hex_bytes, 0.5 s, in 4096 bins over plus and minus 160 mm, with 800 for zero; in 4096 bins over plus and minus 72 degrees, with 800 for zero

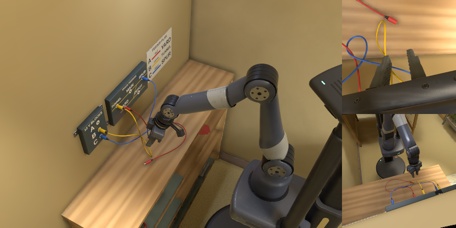R -81 1067 864, -40 92 4, -14 -1 -99, 31. Base. Camera 1235, 0 73 69, 100 0 0

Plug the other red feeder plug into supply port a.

AB18A8CC573B826624B88800800800
